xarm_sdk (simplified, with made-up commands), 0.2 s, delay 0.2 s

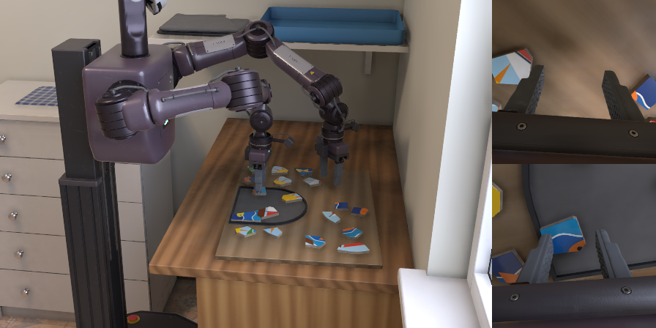R 380 114 52, 0 0 -100, -9 -100 0, 44. L 589 164 63, 1 0 -100, 60 -80 0, 60. Base. Camera 569 -1665 883, -12 91 -39, 99 13 0
right.set_servo_cartesian([380.5, 113.5, 51.7, 180.0, 0.3, -5.1])
right.set_gripper_position(338)
left.set_servo_cartesian([588.5, 163.6, 62.9, 179.9, -0.3, 36.7])
left.set_gripper_position(463)
base.move(0.0, 0.0, 0.0)

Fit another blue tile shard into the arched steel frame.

right.set_servo_cartesian([450.0, 36.4, 71.7, 180.0, 0.3, -33.5])
left.set_servo_cartesian([589.3, 162.9, 62.7, 179.9, -0.3, 36.7])
